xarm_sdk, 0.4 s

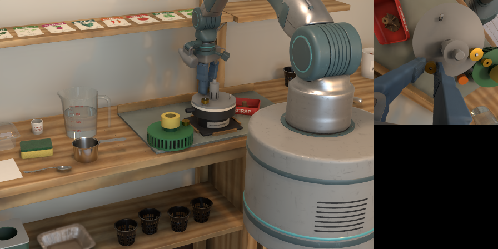R 689 154 118, 0 0 -100, -68 73 0, 23. Base. Camera -1252 515 867, 90 -14 -41, -15 -99 2
arm.set_servo_cartesian([688.7, 153.9, 117.9, 180.0, 0.1, -136.8])
arm.set_gripper_position(216)
base.move(0.0, 0.0, 0.0)

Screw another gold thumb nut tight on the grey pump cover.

arm.set_servo_cartesian([697.5, 156.1, 117.3, 179.9, 0.5, -182.7])
arm.set_gripper_position(143)
